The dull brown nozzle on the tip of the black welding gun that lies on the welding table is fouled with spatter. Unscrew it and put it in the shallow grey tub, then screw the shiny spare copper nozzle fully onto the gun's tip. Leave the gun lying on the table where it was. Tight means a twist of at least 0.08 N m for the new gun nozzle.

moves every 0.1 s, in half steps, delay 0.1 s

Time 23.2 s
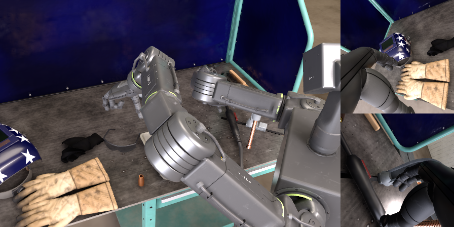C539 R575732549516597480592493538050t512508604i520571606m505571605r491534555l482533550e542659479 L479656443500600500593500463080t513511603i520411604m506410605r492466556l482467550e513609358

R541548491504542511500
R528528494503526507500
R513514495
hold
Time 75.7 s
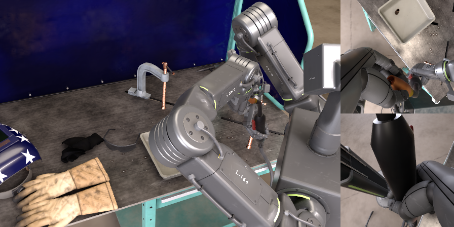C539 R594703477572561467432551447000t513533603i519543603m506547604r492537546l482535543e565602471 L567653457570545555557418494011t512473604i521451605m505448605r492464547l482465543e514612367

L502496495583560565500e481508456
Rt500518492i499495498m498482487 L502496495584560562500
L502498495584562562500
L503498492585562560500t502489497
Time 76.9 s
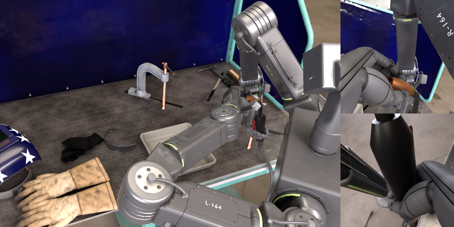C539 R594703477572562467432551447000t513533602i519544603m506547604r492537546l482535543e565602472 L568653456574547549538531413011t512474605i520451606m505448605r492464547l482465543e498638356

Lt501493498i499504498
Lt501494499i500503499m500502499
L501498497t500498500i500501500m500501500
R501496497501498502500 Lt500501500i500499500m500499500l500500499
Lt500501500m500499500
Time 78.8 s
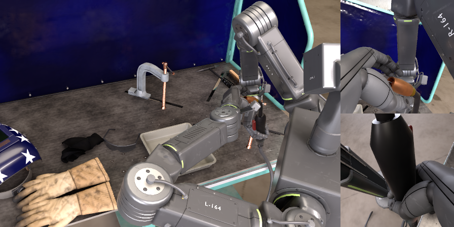C539 R594703477571562467432551447000t513533602i519544603m506547604r492537546l482535543e565602472 L568653456574546549538531413034t512484605i520437605m505437606r492466555l482467550e498639356

L501500497465478475500
L503500497439458457500
Rt501517492 L505500496418444443500
L505502496405432436500
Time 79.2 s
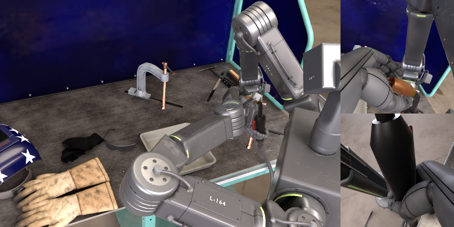C539 R594703477572562467432551447000t513533602i519544603m506547604r492537546l482535543e565602472 L567653457574545549553505415034t512484605i520437605m505437606r492466555l482467550e500632357

L505502496398428430500e562400528
L505502496398426428500
L504502494399428425500
L504500494398432423500
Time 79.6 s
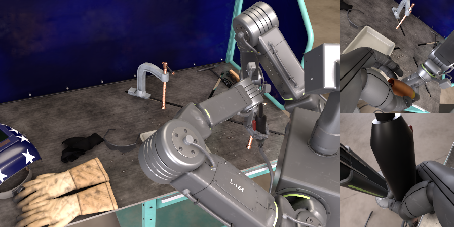C539 R595703477571562467432551447000t513533602i519544603m506547604r492537546l482535543e565602472 L567654457571544554569442456034t512484605i520437605m505437606r492466555l482467550e510615360

L504500494397434421500
L507498495397436420500
L507498495397436420500
L505498496398438419500e511522556
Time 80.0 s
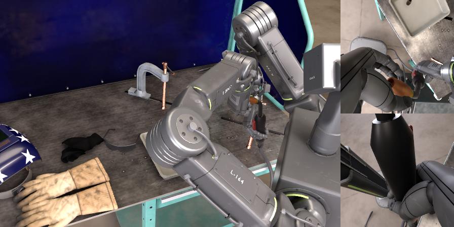C539 R594703477571562467432551447000t513533602i519544603m506547604r492537546l482535543e565602472 L568654457570545556539411523034t512484605i520437605m505437606r492466555l482467550e512615370

L503498497399438421500
L501498497399436421500
L501498497399436421500
L501500497398436419500e479560523
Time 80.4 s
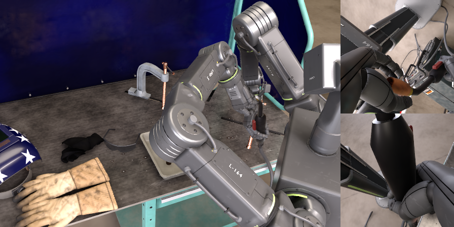C539 R594703477571562467432551447000t513533602i519544603m506547604r492537546l482535543e565602472 L568654457570545556484434574034t512484605i520437605m505437606r492466555l482467550e513619378

L501500497398436419500
L501500497398436419500e463574497
L501500497398436419500
L500502496398436419500
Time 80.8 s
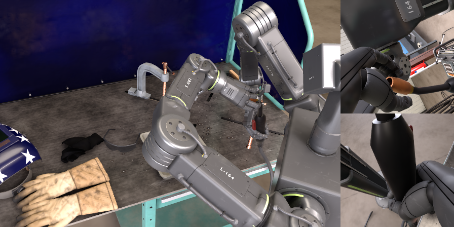C539 R594703477571562467432551447000t513533602i519544603m506547604r492537546l482535543e565602471 L568653457570545555439498579034t512484605i520437605m505437606r492466555l482467550e510629381

L500502496398436419500
L500502496398436419500
L499502496398436419500e464548433
L499502496397436420500
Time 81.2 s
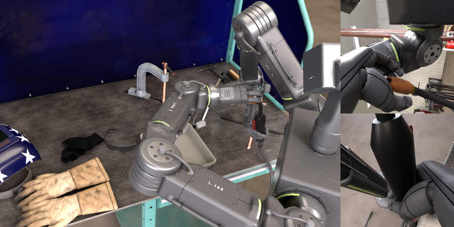C539 R594703477571562467432551447000t513533602i519544603m506547604r492537546l482535543e565602472 L568653457570545555432563536034t512484605i520437605m505437606r492466555l482467550e503639374

L499504496395440422500
L500504496409450434500
L500506496427460449500
L502504495454476468500
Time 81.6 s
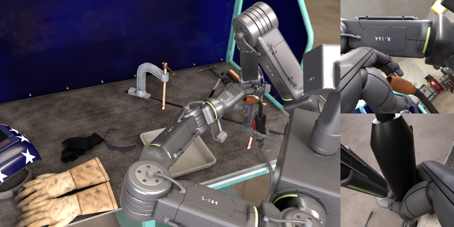C539 R594703477571562467432551447000t513533602i519544603m506547604r492537546l482535543e566602471 L568653457572545553463589474034t512484605i520437605m505437606r492466555l482467550e498646364

hold
hold
hold
hold
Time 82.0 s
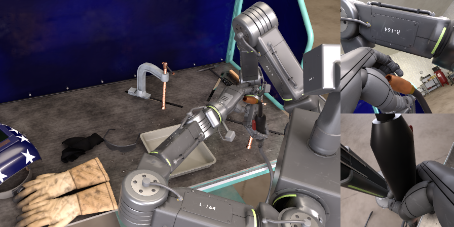C539 R594703477571562467432551447000t513533602i519544603m506547604r492537546l482535543e566602472 L568654457573545551475587458034t512484605i520437605m505437606r492466555l482467550e497649361

L502498495503498501500t501495500i500503500m500504500
Lt501490500i500509500m500509500
Lt500493500i500508500m500507500
L503498497t500493498i500503499m500504498
L503498497t500497500i500503500m500503500
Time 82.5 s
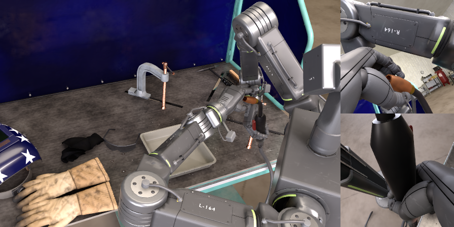C539 R594703477571562467432551447000t513533602i519544603m506547604r492537546l482535543e565602471 L568654457572545552475588459019t513476605i520445606m505444606r492466555l482467550e497650360

Lt500498500i500501500m500501500
Lt501494498i500504499m500503499r500500499l501500499
Lt501488496i499506498m500505497r500500497l501500498
Lt501487495i499506498m500506497
R499496498502498499500 Lt501488496r500500498l501500498
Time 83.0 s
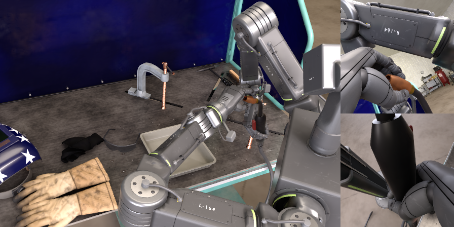C539 R594703477571562467432550447000t513533602i519544603m506547604r492537546l482535543e566602472 L568654457572545552475588459013t513473604i520447605m506447604r492466553l482467549e497650360

Rt502517493i499495499 Lr500500498l500500498
Lr500500498
R501496497 L502498495508504505500r500500498l500500498
L502498495521512516500
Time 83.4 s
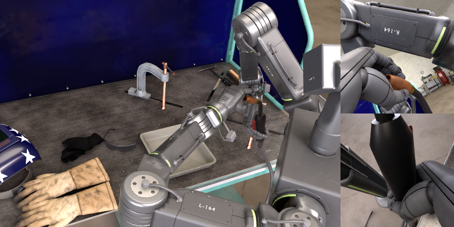C539 R594703477572562467432551447000t513533602i520545604m506547604r492537546l482535543e565602471 L568654457572545552475588459013t513473604i520447605m506447604r492466551l482467546e497650360

L501498497541524529500r500500498l500499498
L501498497564536544500
L501498497579544555500
L501498497586548563500r500499499l500499499
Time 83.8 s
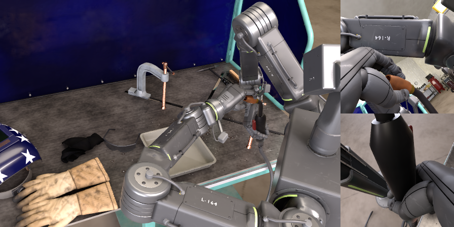C539 R594703477572562468432551447000t513533602i520545604m506547604r492537546l482535543e565602471 L569654457572544554456589485013t513473604i520447605m506447604r492466549l482466544e498647364

L501498497588550567500
L502498495587552570500e530454557
L502498495587554570500t499488497m499505499r499499499l500499499
L503498497586554568500
